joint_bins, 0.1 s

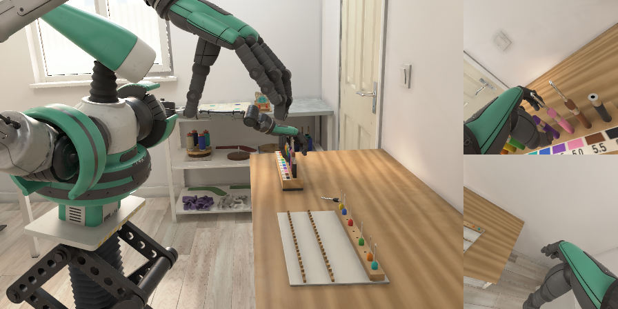R joints 8 121 31 90 114 -79 15, 482 -387 435, 0 0 -100, 100 0 0, 96, tips 15 -12 123, 21 106 124, 4 106 125, -13 107 122, -28 104 102. L joints 128 112 -121 110 49 -40 37, 471 570 92, 28 12 -95, -89 -35 -30, 50, tips 15 -11 124, 24 -76 125, 6 -77 125, -10 -40 66, -21 -39 60. Torso joints 201. Base. Camera 603 -880 522, -24 93 -28, 97 24 -5

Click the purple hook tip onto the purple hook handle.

127 128 128 128 128 128 128 255 128 128 128 128 128 128 128 128 128 128 128 128 128 128 128 127 130 136 132 133 122 124 117 128 128 128 128 131 128 128 131 128 128 128 128 128 128 128 128 128 128 128
